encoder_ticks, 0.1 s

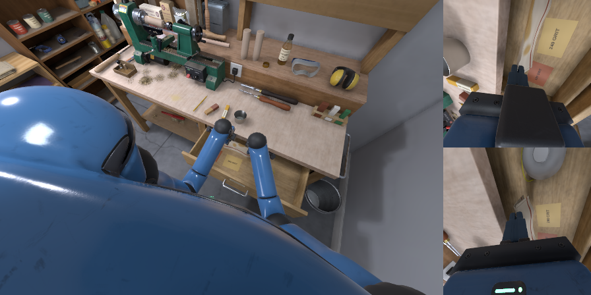R joints -37 14 97 -13 -93 -56, 508 43 181, 37 0 -93, -93 0 -37, 2. L joints -3 1 113 -1 -92 -87, 509 196 181, 37 0 -93, -93 0 -37, 2. Torso joints 630. Base. Camera 88 29 902, 43 22 -88, 46 -89 0
1629,2203,3146,1903,995,1412,2,2011,2057,3331,2033,1001,1061,2,630,0,0,2048

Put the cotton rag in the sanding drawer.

1633,2191,3074,1910,1074,1428,0,2010,2042,3257,2031,1081,1063,0,630,0,0,2048
